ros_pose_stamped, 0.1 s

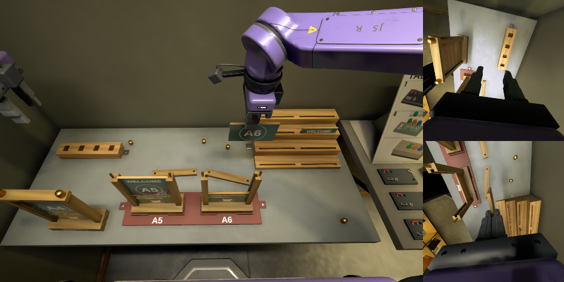R 450 -102 270, 4 0 -100, 100 -1 4, 5. L 472 428 301, 0 0 -100, 100 0 0, 46. Head -1 54. Camera 123 -1 655, 58 -1 -81, -2 -100 0
right_pose: {position: {x: 0.4504, y: -0.1019, z: 0.2701}, orientation: {x: 0.711, y: 0.703, z: 0.011, w: 0.014}}
right_gripper: {position: 0.0049}
left_pose: {position: {x: 0.4719, y: 0.4284, z: 0.3015}, orientation: {x: 0.708, y: 0.706, z: 0.001, w: 0.000}}
left_gripper: {position: 0.0456}
head: {pan: -0.016, tilt: 0.951}

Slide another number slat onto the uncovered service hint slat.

right_pose: {position: {x: 0.3945, y: -0.0589, z: 0.2950}, orientation: {x: 0.711, y: 0.703, z: 0.004, w: 0.006}}
right_gripper: {position: 0.0000}
left_pose: {position: {x: 0.4718, y: 0.4285, z: 0.3015}, orientation: {x: 0.708, y: 0.706, z: 0.001, w: 0.001}}
